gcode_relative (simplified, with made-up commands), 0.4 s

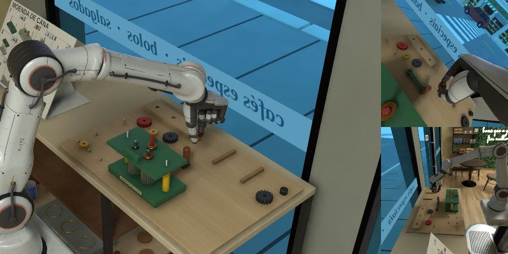R 670 -40 143, 2 -1 -100, 92 39 1, 11, tips 21 44 176, 22 88 178, 10 64 89, -15 61 80, -31 60 72. Base. Camera -379 -1063 1176, 58 58 -57, 73 -68 5

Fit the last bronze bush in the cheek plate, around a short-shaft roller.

G91 G1 X-73.8 Y31.0 Z52.0 A0.0 B0.0 C15.3 S0.0
